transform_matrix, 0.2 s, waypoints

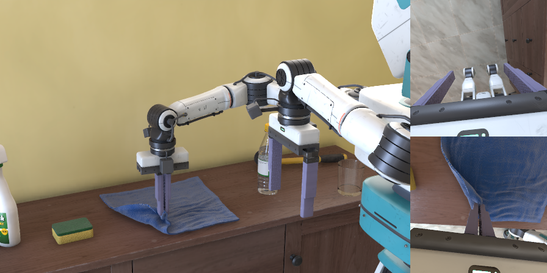R 512 -448 55, 1 0 -100, -100 1 -1, 4. L 373 -13 257, 0 0 -100, 0 -100 0, 128. Camera 990 1088 835, -34 -88 -34, -93 36 0
right matrix: -0.013 -1.000 0.011 0.512 -1.000 0.013 -0.003 -0.448 0.003 -0.011 -1.000 0.055; gripper: 0.004
left matrix: 1.000 0.001 -0.001 0.373 0.001 -1.000 -0.001 -0.013 -0.001 0.001 -1.000 0.257; gripper: 0.128

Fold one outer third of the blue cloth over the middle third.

right matrix: -0.014 -1.000 0.001 0.472 -1.000 0.014 0.002 -0.427 -0.002 -0.001 -1.000 0.050; gripper: 0.001
left matrix: 1.000 0.001 0.000 0.373 0.001 -1.000 -0.001 -0.013 0.000 0.001 -1.000 0.257
